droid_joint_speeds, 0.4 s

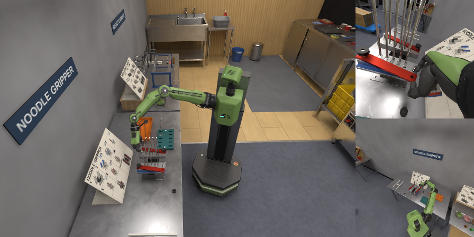R joints -43 121 62 48 124, 534 -515 916, -4 25 -97, 99 17 0, 20, tips 17 22 107, 17 71 108, 6 43 74, -10 40 66. Torso joints 552. Base. Camera 1309 45 1973, -71 -26 -65, -33 95 -2

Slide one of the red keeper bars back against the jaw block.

[-0.03, -0.01, 0.06, -0.10, -0.05, 0.79, 0.000, 0.000, 0.000, 0.000, 0.000, 0.000, 0.000, 0.000, 0.000, 0.000, 0.000, 0.000, 0.000, 0.000, 0.000, 0.000]
